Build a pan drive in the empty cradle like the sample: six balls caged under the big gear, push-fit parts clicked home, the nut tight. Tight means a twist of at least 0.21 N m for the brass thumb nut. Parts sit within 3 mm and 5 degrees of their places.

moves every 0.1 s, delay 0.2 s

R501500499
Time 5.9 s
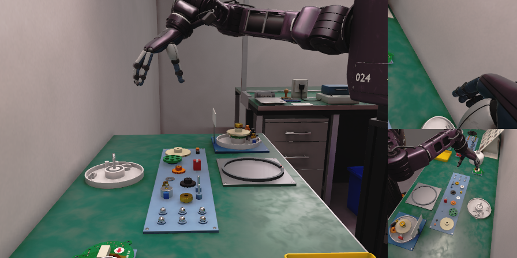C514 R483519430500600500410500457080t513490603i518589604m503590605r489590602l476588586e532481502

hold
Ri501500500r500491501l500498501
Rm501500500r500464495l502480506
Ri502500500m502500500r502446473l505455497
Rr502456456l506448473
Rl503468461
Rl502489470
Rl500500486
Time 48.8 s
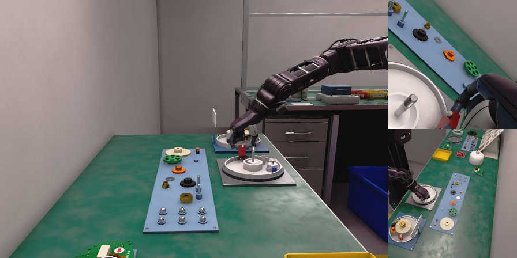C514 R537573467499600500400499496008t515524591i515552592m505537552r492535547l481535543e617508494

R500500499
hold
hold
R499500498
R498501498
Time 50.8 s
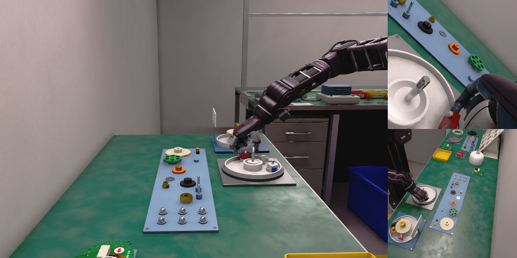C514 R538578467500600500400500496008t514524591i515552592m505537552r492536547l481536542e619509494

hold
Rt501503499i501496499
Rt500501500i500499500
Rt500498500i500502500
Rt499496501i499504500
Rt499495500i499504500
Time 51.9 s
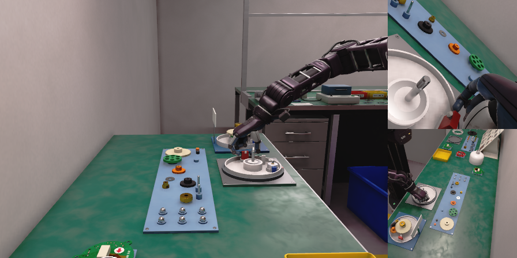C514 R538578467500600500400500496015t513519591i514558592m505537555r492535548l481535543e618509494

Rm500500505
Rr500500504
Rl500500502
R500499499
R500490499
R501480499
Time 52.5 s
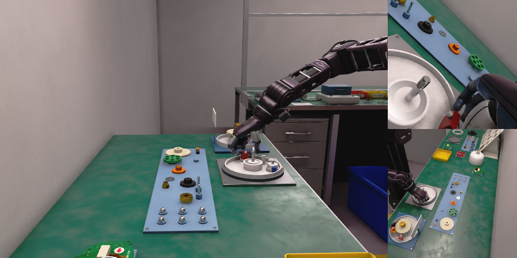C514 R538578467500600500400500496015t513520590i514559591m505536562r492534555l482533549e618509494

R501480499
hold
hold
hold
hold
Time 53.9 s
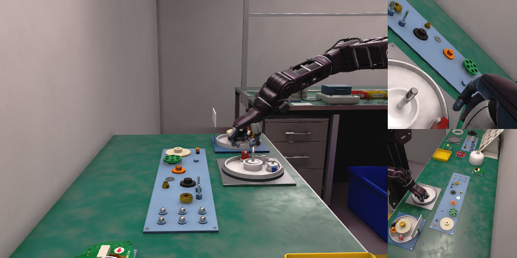C514 R538572467500600500400500496015t513520590i514559591m505536562r492534556l482533550e620507494

Rt501475507i505523505m500551534
Rt498482501i503513500m501541519
Ri504505500m501525503
Rm501511500
hold
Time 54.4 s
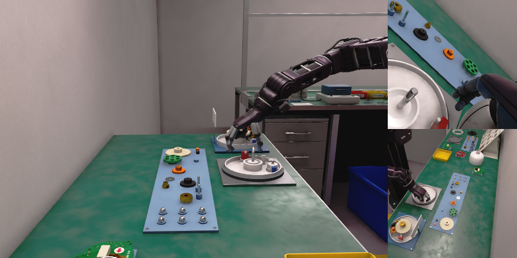C514 R538572467500600500400500496078t515493604i518588604m505579606r492534556l482533550e620507494

R498498499m500503500
R492494499501502500500
R482491500501504500500t500510501i500492501m500492499
R468491500500506500500m500490500
R455493501500508500500i500493501m500495500
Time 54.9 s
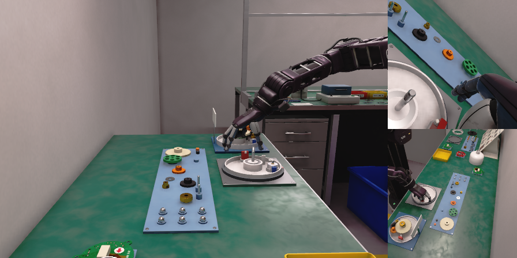C514 R537571467500600500400500497080t513490603i520589604m505590606r492534556l482533550e619507494

R446496502500510500500t500502500i500499500m500499500
R441498502500510500500i500498500m500498500e448503484
R441500502500510500500e446503479
R442501502501511501500e447502475
R446503502501511501500e451506472
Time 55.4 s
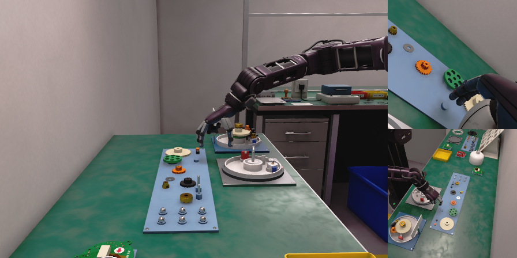C514 R514568468500600500401501511069t513499604i520581605m505582605r492534556l482533550e599509489

R452505502501509501500
R464507502501507500500
R477508501501505501500
R490504500
R498501500
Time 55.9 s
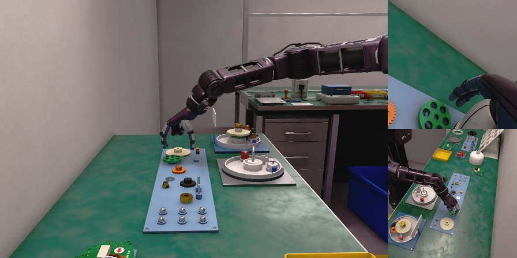C514 R489570470501600500404501527068t513499604i520579605m505580605r492534556l482533550e576512476

hold
hold
R499502497
R498506496
R498513497
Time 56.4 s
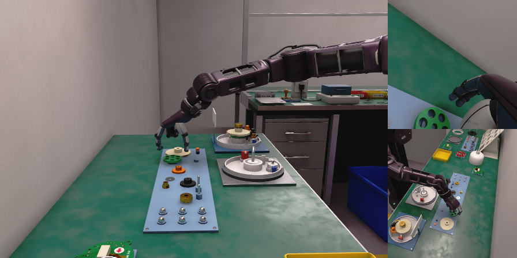C514 R486572470500600500404500529068t513499604i520579605m505580605r492534556l482533550e574513474

R499518499500500499500
R501515499
R501508499
R501502499500500501500
hold
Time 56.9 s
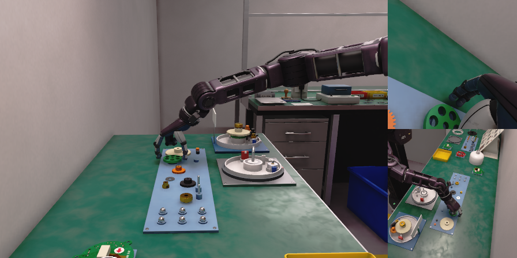C514 R485578469501600500404501529068t513499604i520579605m505580605r492534556l482533550e572516472

hold
Rt500506500i500495500m500495500
hold
Rt500506500i500495500m500495500
Rt500506500i500495500m500495500
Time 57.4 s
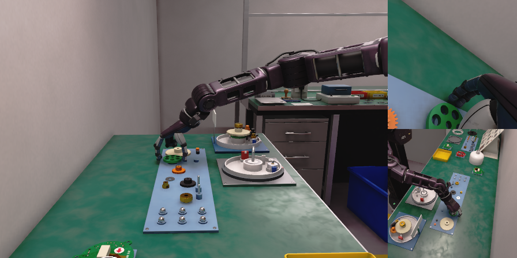C514 R485579469500600500404500529062t513502604i520577605m505577605r492534556l482533550e572517472

Rt500506500i500495500m500495500
Rt500505500i500495500m500495500
Rt499500500i500495500m500499500
Rt500503500i500499500m500499500
Rt500509500i500498500m500497500r500500498l500500499
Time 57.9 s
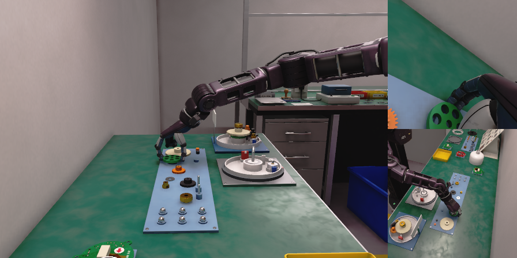C514 R485579469500600500404500529051t513507604i520570605m505571605r492534556l482533550e572517472

Rt501515499i499496500m500495499l501500498
Rm500494499r500500497
Ri499493500m500493499l501500498
Rr500500498l500500498
Rr500500498l500500498
Rr500500498l500500498
hold
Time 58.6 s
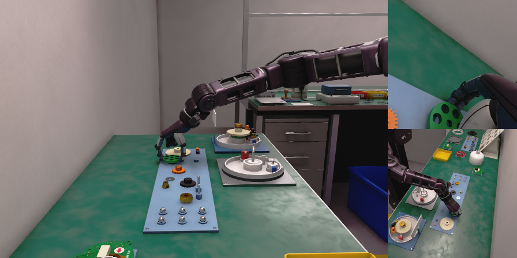C514 R485579469500600500404500529049t513509604i520570606m505571605r492534552l482533547e572517472

Rr500500498l500501498
hold
R501499499r499500498l500501498
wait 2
R502491499500499500500r500501499l500501499
R504483498500498500500
R513475495500497500500
R523471492500496500500
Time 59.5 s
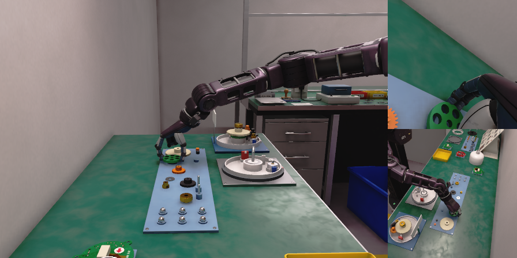C514 R485578469500600500404500528049t513509604i520570606m505571605r491534548l482534543e573516472

R535473489500495500500e529483525
R543477487500494500500r500501499e535484526
R548483486500493499500e537488524
R549487485500493499500e538493521
R550489484500493499500e537493518
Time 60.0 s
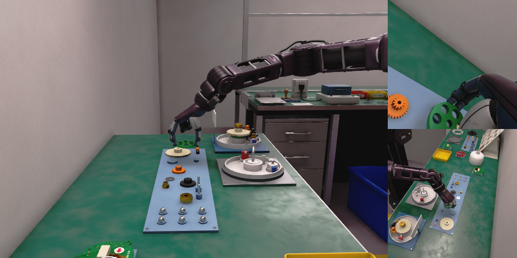C514 R498566466500600500402500521049t513509604i520570606m505571605r492535547l482535543e584509482

R551492484499494499500
R551495484499494499500
R551496484500494500500
R548498485500494500500
R542500487500494499500
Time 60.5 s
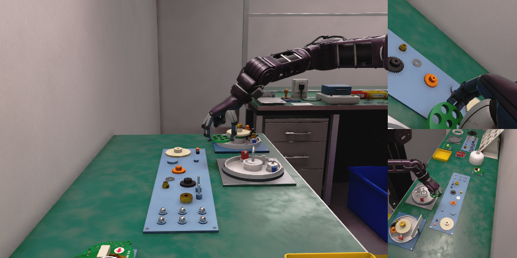C514 R523561458500600500401500510049t513509604i520570606m505571605r492536547l482535543e603506491

R532503489499495499500
R521505492
R510504496500499499500
R504502498
hold
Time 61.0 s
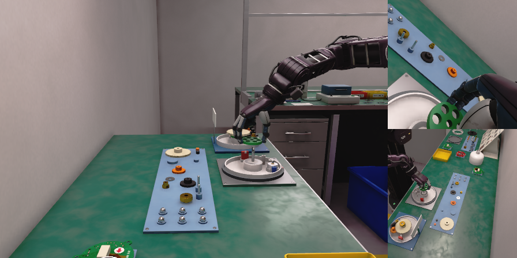C514 R541561453499600500400499502049t513509604i520570606m505571605r492536547l482535543e617506494

hold
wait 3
R499500499
hold
hold
hold
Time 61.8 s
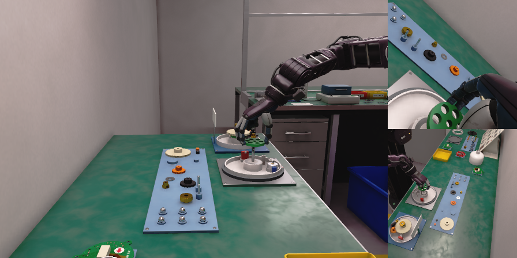C514 R542562452500600500400500502049t513509604i520570606m505571605r492536547l482535543e618506494

R500501499499500500500
R499502499498500500500
R499503499498501500500
hold
R500502499
R500503499
R500505499
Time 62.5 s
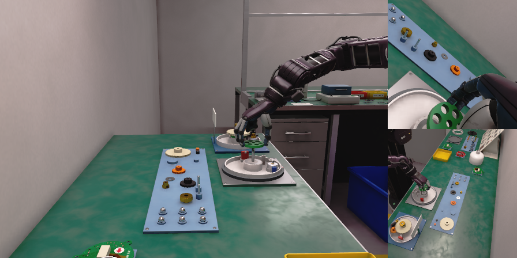C514 R542563452500600498400500503049t513509604i520570606m505571605r492536547l482535543e618507494

R500506499
R500506499
R500506499
R500505499
R500505499
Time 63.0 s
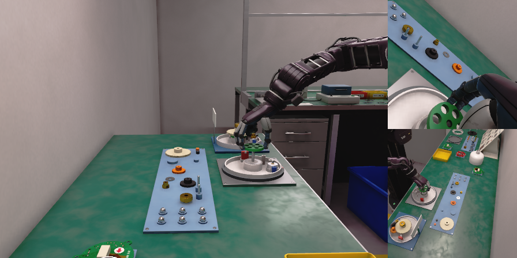C514 R542565452500600498400500502049t513509604i520570606m505571605r492536547l482535543e617507494

R500506499
R500506499
R500506499
R500505499
R500505499
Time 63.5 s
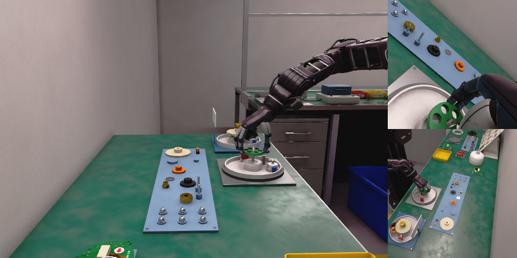C514 R542568452500600498400500502049t513509604i520570606m505571605r492536547l482535543e617508494

R500506499
R500506499
R500506499
R500505499
R500506499
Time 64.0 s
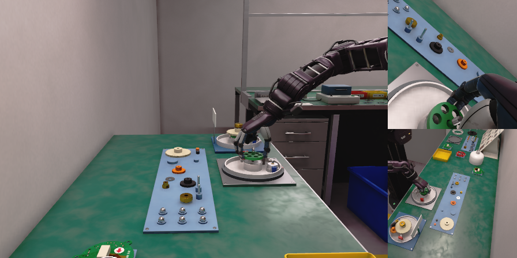C514 R542571452500600498400500502049t513509604i520570606m505571605r492536547l482535543e616509493

R500506499
R500506499
R500504499
hold
R500499499
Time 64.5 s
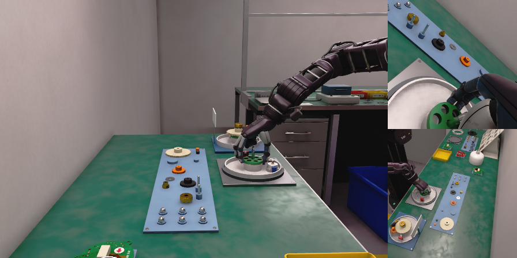C514 R542575452500600498400500503049t513509604i520570606m505571605r492536547l482535543e615510493

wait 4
R500500499
Rt500507500i500497500m500496500
Rt500501500i500499500m500499500
Rt500498500i500502500m500502500
Rt500496500i500504500m500504500
Rt500494500i500507500m500506500r500500501l500500501
Ri500505500m500504500r500499503l500499503
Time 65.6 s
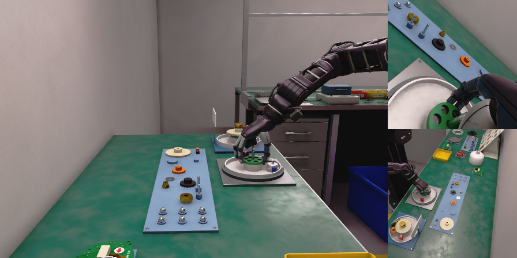C514 R542574452500600498400500502051t513507605i520570606m505572606r492536547l482535543e615510493

Rt500497500r500498506l501497504
Rl501498504
Rr500500503l500500502
Rr500501503l500500501
Rt500498500r500500502l500500501
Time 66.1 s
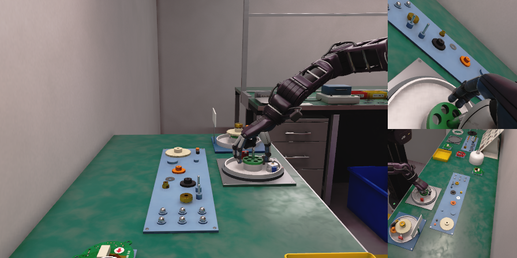C514 R541575452500600498400500502061t512503605i520577606m505577606r492534552l482533547e615510493

Rl501499502
Rt501498500r500500501l500500501
R501499499l500500501
R501491499l500500501
R501482499
R500483499
Rt500501500
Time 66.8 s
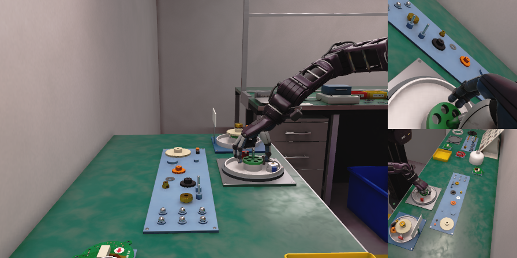C514 R542574452500600498400501502062t513502605i520577606m505577606r492534555l482533549e616510493

hold
hold
Rm500499500
Rt499497500i498503500m499491499
Rt500493500i496508500m499473487
Rt500490499i494511498m500463467
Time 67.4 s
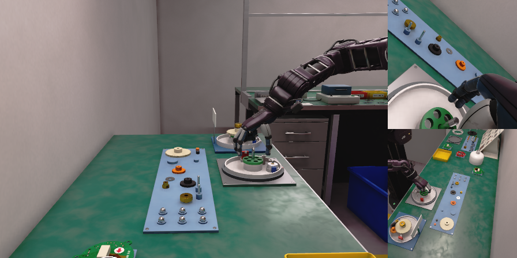C514 R542569452500600498400500502062t513502605i520577606m505576605r492534555l482532550e617509494

Rt500491499i494508498m500472462
Rm501487474
Rt500497499i499503499
Rm500499495
hold
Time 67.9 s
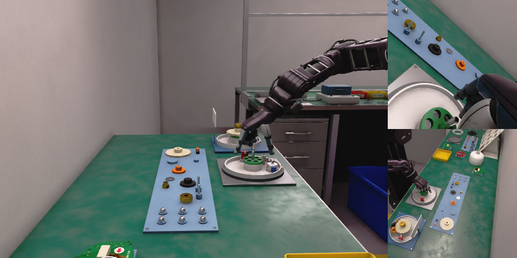C514 R542569452500600498400500502059t513491604i513587604m505538568r492534555l482532550e617509494

R499497499m500500497
R498492497500499500500
R495489489t500507500i499493501
R488491476500497500500t500513497i499488496
R480496464500496500500t500516490i500488493
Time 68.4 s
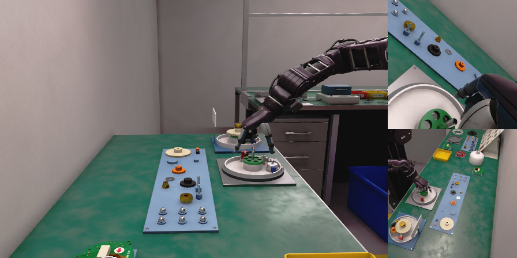C514 R541567452500600498400500502060t513490603i513589604m505537562r492534555l482532550e615508493

R475499457500495500500t500514488i500488487
R474500453501495500500t501511490i501490490
R474501452501495500500t501510495i501490494e449506479
R474501451501495500500t501509498i501490498e450505475
R474502452500495500500t500505499i501489500e453506471
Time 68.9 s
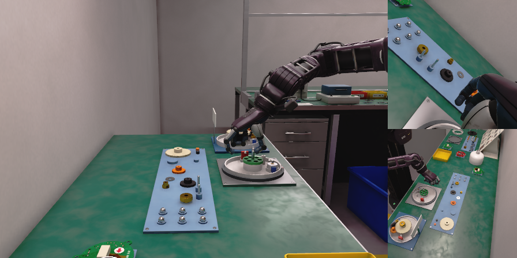C514 R532566435501600498400500495030t513510592i513569593m505537562r492534555l482532550e598511489

R475503451500495500500t500506500i500495500e456505469
R475504452500495501500i500498500
R475504452500495501500t499498500i500498499
R475506453500495501500t500497500i500498500
R476508454501495501500t500502500
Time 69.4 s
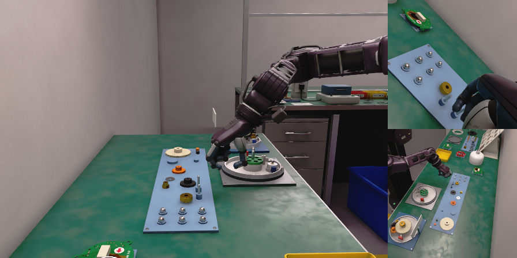C514 R518567411501600499401501486014t514521591i514558592m505537562r492534555l482532550e574514474

R477510457501495501500t501504500
R481512464500496500500e481507468
R488513476500497500500t500501499i500497499e488506477
R494512487500498501500i500499500e494505487
R498507495t500501499i500498499e498503495
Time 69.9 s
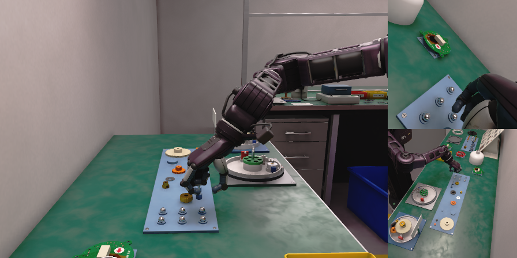C514 R506572390501600500402501478012t514522591i514556592m505537562r492534555l482532550e560518455

R500502498t501501500i500501500e500502499
hold
Rt500500501
hold
hold
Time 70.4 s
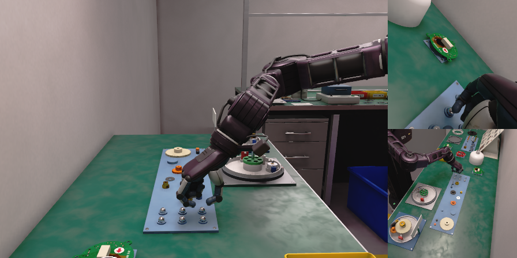C514 R504575386500600500403500477010t514523591i515556591m505537562r492534555l482532550e558520452

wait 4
R502506499
R503512499
R503516499
R501515499
R501511498
R500506499
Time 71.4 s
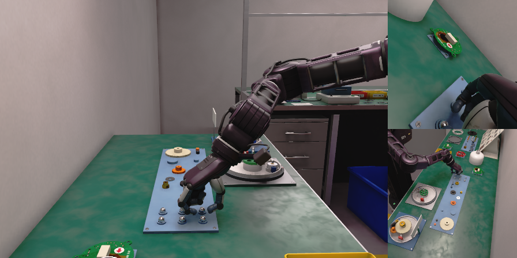C514 R505580386500600500403500477010t514523591i515556591m505537562r492534555l482532550e559523451

hold
R501501499
hold
Rt500505500i500496501
R500499499
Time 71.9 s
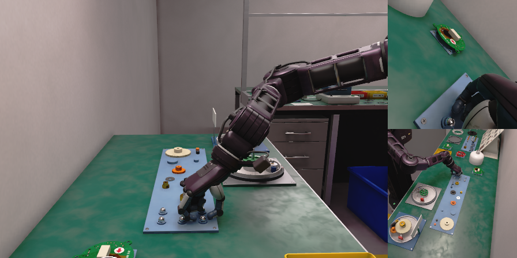C514 R505583386500600500403500477010t514523591i515556591m505537562r492534555l482532550e559525451

Ri500495500
Ri501494500
Ri501494500
Rt500496500i501494500
hold
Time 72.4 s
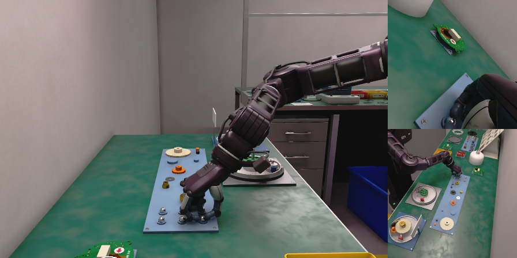C514 R505583386500600500403500477002t514528591i515550592m505537562r492534555l482532550e559525451

Rt500502498i500498498
Ri500498498m500500498r500500498l500501498
Rm500500497l501500498
Rt501503499r500500497
Rm500500497l500500498
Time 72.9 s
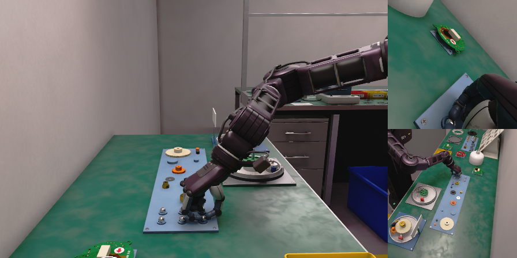C514 R505583386500600500403500477003t514526590i515547592m505537561r492534554l482533549e559525451

Rr500500498
Rt500504499i501496498m500500498
Rr500501498l500501499
R501498499m500500499
R502491502500501500500
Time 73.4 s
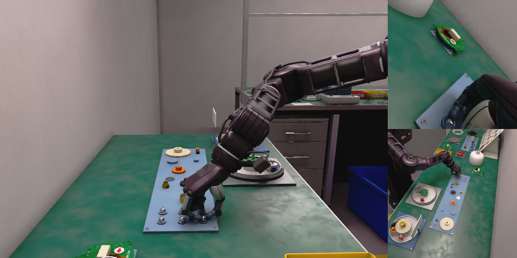C514 R505583386500600500403500477003t515526590i516547592m505537557r492534551l482533546e559525451

R504484507500503500500
R511480519501505500500m500500499
R518481532501506500500
R523483543500508500500t500505498l500500499e523487539
R526487548500509500500r500500499e528487541
